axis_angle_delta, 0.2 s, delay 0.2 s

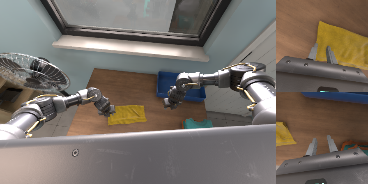R 388 -236 101, -1 1 -100, 13 -99 -1, 33. L 383 194 31, 0 0 -100, 11 -99 0, 29. Base. Camera 115 -4 854, 48 -3 -88, -6 -100 0

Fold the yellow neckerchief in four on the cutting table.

right position: 0.0 0.0 0.0
left position: 0.0 -0.1 -1.4; rotation: 0.00 0.02 1.00 0.5
